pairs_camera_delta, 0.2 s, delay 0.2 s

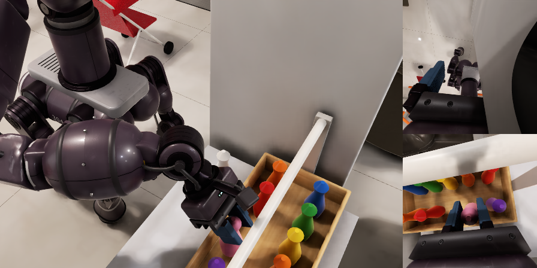R 59 163 659, 52 78 36, -54 62 -57, 29. L 68 -331 888, 1 67 74, -54 63 -56, 94. Camera 731, -1 -67 -74

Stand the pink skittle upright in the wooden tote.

R: position x=+0 y=+7 z=+8 rotation rx=-0.1 ry=+0.0 rz=+0.1 grip=-6 | L: position x=+0 y=+0 z=+0
